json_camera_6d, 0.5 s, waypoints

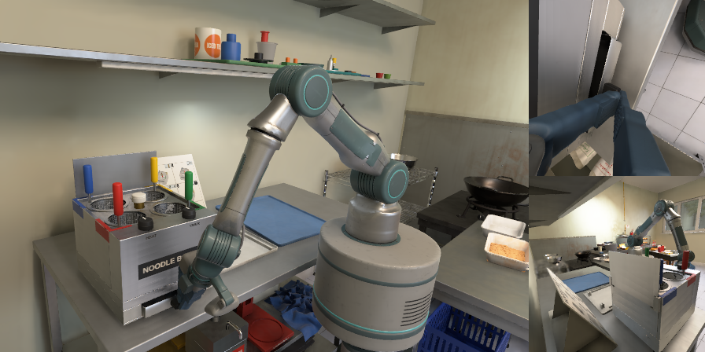R -201 319 887, -42 69 59, 55 71 -44, 0. Base. Camera 602, 6 -96 -27
{"arm": {"position": [-0.201, 0.319, 0.887], "rotation": [0.719, -0.144, 0.680, 0.554, 0.709, -0.436], "gripper": 0.000}, "base": [0.000, 0.000, 0.000]}

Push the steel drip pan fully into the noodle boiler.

{"arm": {"position": [-0.215, 0.314, 0.900], "rotation": [0.718, -0.147, 0.680, 0.556, 0.709, -0.434], "gripper": 0.000}, "base": [0.000, 0.000, 0.000]}
